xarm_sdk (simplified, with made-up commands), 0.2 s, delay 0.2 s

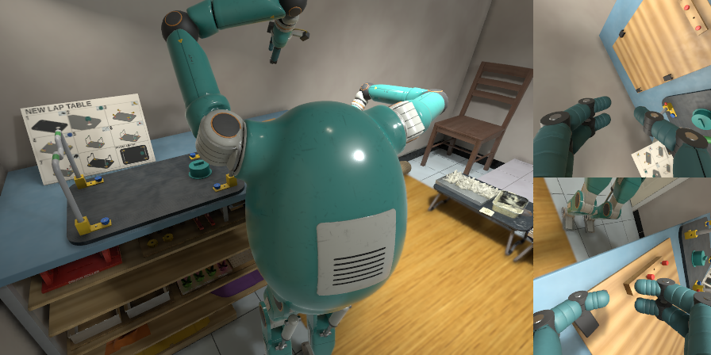R 455 -299 947, -21 65 -73, 5 75 66, 26, tips 0 -22 129, 12 21 131, -12 21 131. L 415 -3 1304, 76 -1 -65, -61 34 -71, 27, tips 0 23 145, 12 -21 147, -12 -21 147. Base. Camera -564 287 1466, 81 -22 -54, -26 -96 -1
right.set_servo_cartesian([455.2, -298.7, 946.8, 138.1, -11.0, -173.9])
right.set_gripper_position(174)
right.move_thumb(0.0, -22.1, 129.5)
right.move_index(11.5, 21.0, 130.5)
right.move_middle(-11.5, 20.7, 131.0)
left.set_servo_cartesian([415.5, -2.7, 1303.9, -132.4, 14.6, -103.4])
left.set_gripper_position(182)
left.move_thumb(0.0, 22.9, 145.4)
left.move_index(11.5, -21.1, 146.6)
left.move_middle(-11.5, -21.2, 146.6)
base.move(0.0, 0.0, 0.0)

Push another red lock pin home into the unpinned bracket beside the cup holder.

right.set_servo_cartesian([446.0, -197.4, 946.7, 130.8, -39.0, -188.6])
right.move_index(11.5, 21.4, 130.4)
right.move_middle(-11.5, 20.8, 130.9)
left.set_servo_cartesian([415.6, -2.7, 1303.8, -132.4, 14.5, -103.4])
left.move_index(11.5, -20.8, 146.5)
left.move_middle(-11.5, -21.0, 146.6)
